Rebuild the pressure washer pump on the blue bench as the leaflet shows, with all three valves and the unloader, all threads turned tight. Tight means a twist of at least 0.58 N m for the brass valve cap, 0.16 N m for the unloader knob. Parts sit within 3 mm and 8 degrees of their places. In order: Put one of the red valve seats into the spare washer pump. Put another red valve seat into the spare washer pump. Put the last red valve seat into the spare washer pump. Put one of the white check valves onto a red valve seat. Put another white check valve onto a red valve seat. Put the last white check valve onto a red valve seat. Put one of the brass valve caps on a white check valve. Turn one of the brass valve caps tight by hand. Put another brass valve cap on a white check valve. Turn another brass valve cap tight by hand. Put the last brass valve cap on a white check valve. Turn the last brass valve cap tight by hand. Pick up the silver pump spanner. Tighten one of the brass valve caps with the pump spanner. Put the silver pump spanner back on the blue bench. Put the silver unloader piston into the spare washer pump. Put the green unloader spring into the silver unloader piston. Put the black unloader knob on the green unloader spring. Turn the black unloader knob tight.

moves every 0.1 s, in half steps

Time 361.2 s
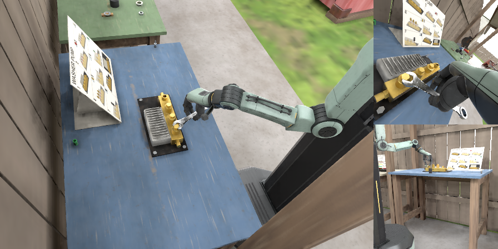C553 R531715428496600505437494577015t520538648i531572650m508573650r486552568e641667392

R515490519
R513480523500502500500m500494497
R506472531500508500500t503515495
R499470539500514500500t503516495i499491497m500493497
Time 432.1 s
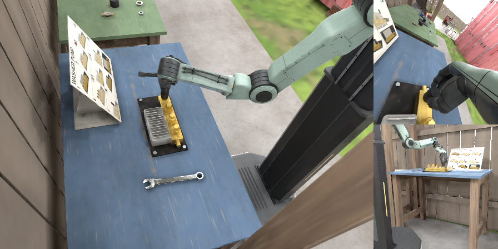C553 R500709455499600500520500598027t520533649i530578649m508578649r487552568e587662422

R502500504499580498500t500510497i500496499m500498499
R504500503499552498500t500504499i500499500m500499500
R503500501498514496500t501500500i500501500m500501500
R502500499499496498500t501500500
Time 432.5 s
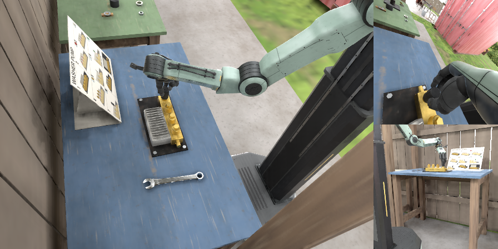C553 R500709455500600500547500588029t520531649i531579649m508579649r487552568e576654423

R502502499499490498500t501500500i500502500m500501500
R499502498499466498500t501500500m500501500
R499502498500438500500t500499500i500503500m500503500
R502502499498422501500t500495500i500504500m500505500r500499502
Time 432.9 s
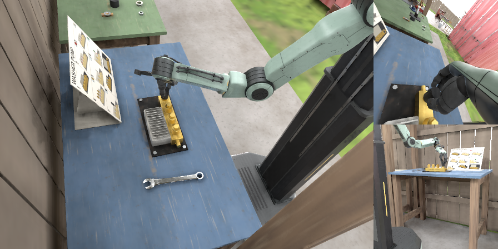C553 R500710455500600500524500597031t521530649i531581649m508581649r487552568e583659422

R503500501498418501500t499496500i500504500r500497507
R503500501501418502500r500497508
R500500500501420502500i500502501m500502501r500498508
R499500498500424500500
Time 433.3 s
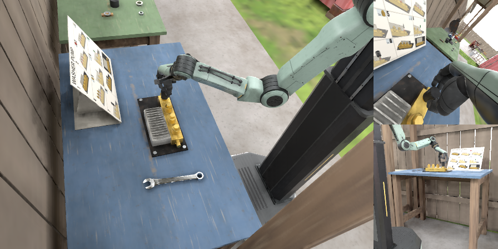C553 R500709455501600500457500590040t520526649i531585650m508585650r487549577e599668423

R500500500499426503500r500500503
R500500500499430503500
R500500500499434503500r500500501
R499500498498436501500
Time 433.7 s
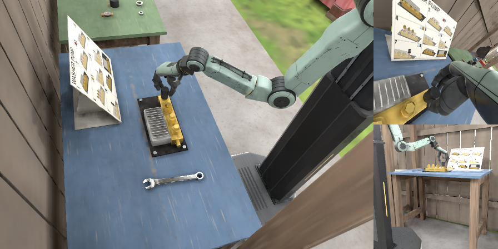C553 R500709455501600500421500562040t520526649i531586650m508586650r487549579e609671425

R500500500498438501500
R500500500498438501500
R500500500498438501500
R500498500498440501500
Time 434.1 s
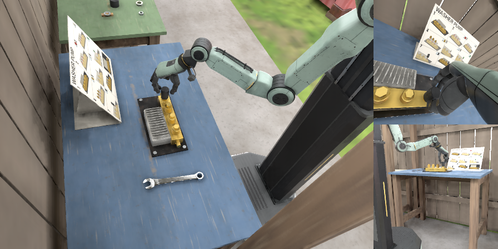C553 R500710455501600500402501519041t520526649i531586650m508586650r487549579e610671429

R500500500498438501500
R500500500498436501500
R498498501498434501500
R498500501497432499500
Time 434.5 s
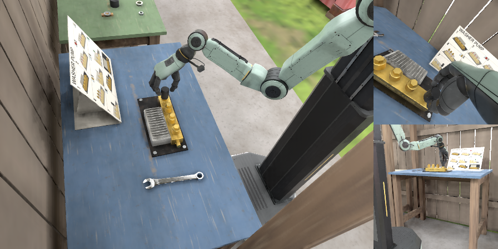C553 R500710455500600501407500464041t520526649i531586650m508586650r487549579e605669435

R498500501497428499500
R500498500498426501500
R500498500499422498500
R500498500499418498500
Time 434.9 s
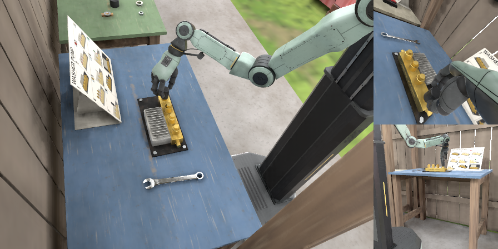C553 R500710455500600501435501424041t520526649i531586650m508586650r487549579e592662443

R498498501499418498500
R500498500499418498500
R499498498499420498500
R499498498499426498500
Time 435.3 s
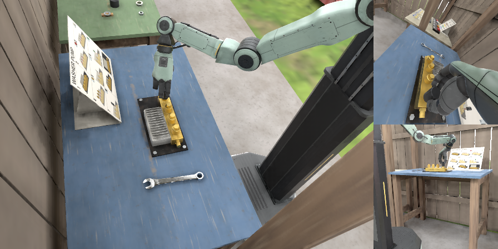C553 R500710455499600501492501400041t520526649i531586650m508586650r487549579e575649450

R499496498499430498500
R501496497499436498500t500502500i500497500m500498500
R502498499502464499500t500506500i500494500m500494500
R500498500502492499500i500493500
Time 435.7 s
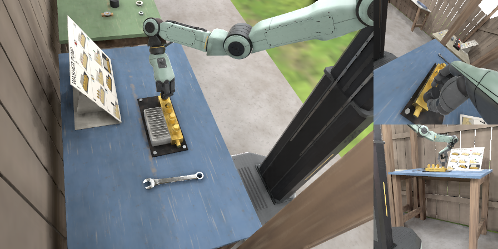C553 R500710455500600500534500406033t520530649i531581650m508582650r487549579e563636451

R500498500500506500500t500505500i500493500m500494500
R500498500500510500500t500502499i500498499m500499499
R500500500500508500500t500506499i499498499m500498499r500500499
R500500500500512500500t501510497i499496498m500497498r500500496
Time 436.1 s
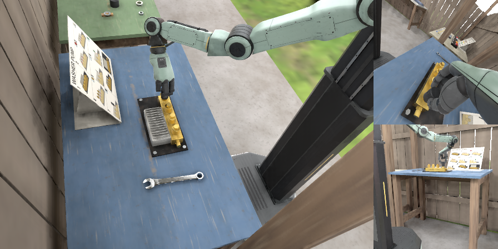C553 R500710455500600500528500404028t519531649i531578650m508579650r487549579e564638451

R500500500500536500500t501512497i499495498m500495498
R502500499500558500500r500500496
R502500499500570500500t501512498i499493499m500495499r500500497
R501500497500576500500r500500497
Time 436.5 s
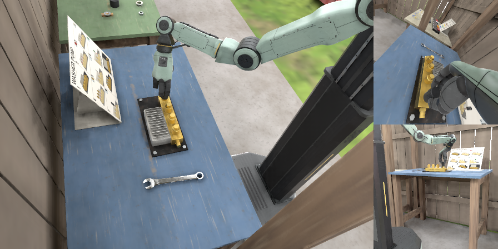C553 R500710455501600501484501401026t519533648i531578650m508579649r487549574e575648450

R499500498500580500500r500501497
R500500500499582503500
R500500500499582503500t502512497r500501497
R500500500500582500500
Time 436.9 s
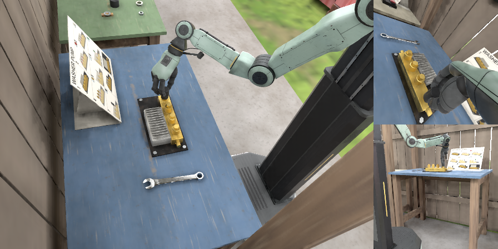C553 R500710455501600500429500429026t519533649i531577650m508578650r487550570e592661443

R500500500500578500500t503512497i499494498r500501497
R499500498501574502500
R501500497501572502500
R502500499500568500500
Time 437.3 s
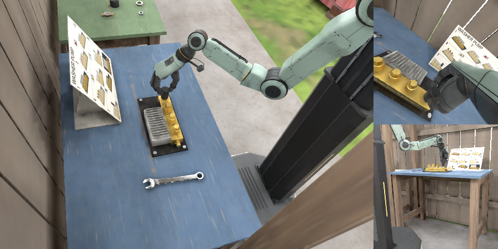C553 R500710455500600499404500472026t519533649i531577650m508578650r487551568e605669435

R500500500502564499500
R499500498502564499500
R500500500503564501500
R500500500503562501500r500501499
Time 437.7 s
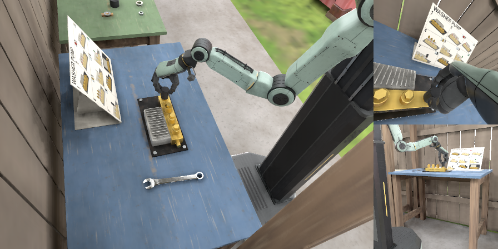C553 R500710455500600500404500527026t520533649i531578650m508578650r487551568e611671429

R500500500502562499500
R500500500500562500500
R500500500500564500500
R500500500502564499500
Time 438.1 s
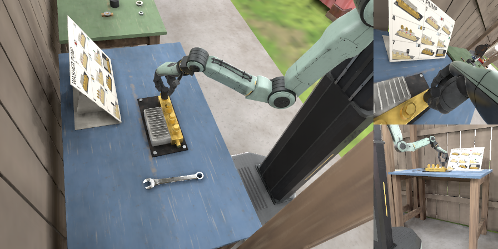C553 R500710455499600500427500569026t520533649i531578650m508578650r487552567e609671425

R500500500501566497500
R500500500499570498500
R500500500500574500500
R500500500502576499500
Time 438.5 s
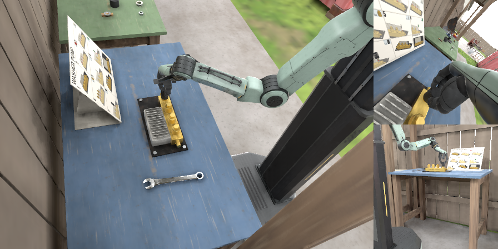C553 R500710455499600500474500596026t520533649i531578650m508578650r487552567e599668423

R500500500501580497500
R500500500499582498500
R500500500499580498500
R500500500499578498500
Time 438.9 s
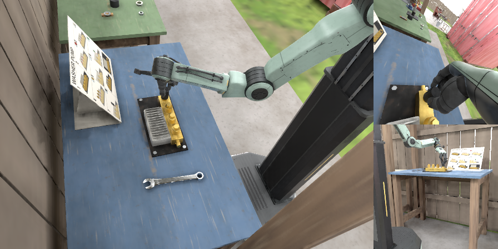C553 R500710455499600500527500596026t520533649i531578650m508578650r487552567e582659422

R500500500499554498500
R502498499499522498500
hold
hold
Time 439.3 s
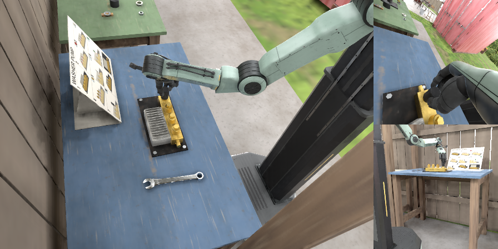C553 R500710455500600500550500587026t521533649i531578650m508578650r487552567e574653423

R500500500500496500500t500508498i499496499m500497499
R500500500500492500500t500502500i500499500m500499500
R502500499500492500500t500499500i500501500m500501500
R500500500500488500500
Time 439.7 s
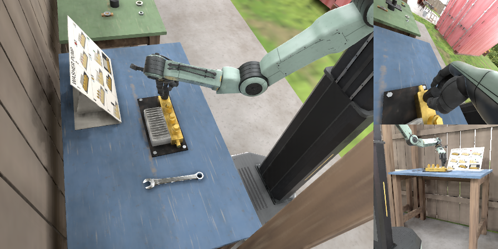C553 R500710455500600500545500589029t521531649i531579650m508579650r487552567e576654423

R500500500500462500500t499500500i500501500m500501500
R500500500500434500500t499499500i500501500m500502500
R502500499501420502500t500496500i500504500m500504500
R502500499499418503500t500495500i500506500m500506500r500498505
